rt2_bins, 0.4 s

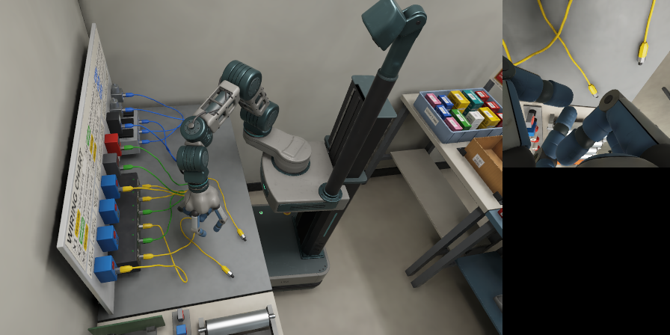R 399 295 960, -14 26 -96, -87 43 24, 43, tips 0 -31 128, -24 0 98, 0 30 158, -31 0 157. Base. Camera 414 835 1916, -15 -62 -77, -99 12 10

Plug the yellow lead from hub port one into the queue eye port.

0 109 172 86 149 128 195 187 128 128 128 128 128 128 128 128 128 128 128 128 128 128 128
